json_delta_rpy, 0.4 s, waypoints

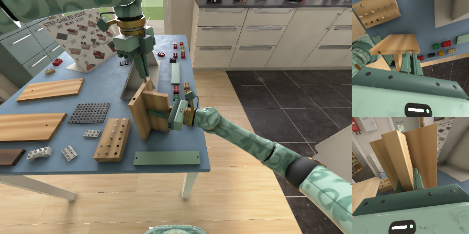R 525 84 123, 25 97 0, 97 -25 0, 15. L 576 104 242, 0 -3 -100, 88 -48 2, 6. Base. Head 0 50. Camera 190 0 482, 64 0 -77, 0 -100 0

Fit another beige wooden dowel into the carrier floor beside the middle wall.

{"right": {"position": {"x": -0.4, "y": 0.7, "z": -3.4}, "rotation": {"roll": -0.5, "pitch": -0.4, "yaw": -0.1}, "grip": 0.00}, "left": {"position": {"x": 0.1, "y": 0.4, "z": -7.3}, "grip": 0.00}, "base": {"forward": 0.2, "left": 0.1, "turn_left": 0.0}}
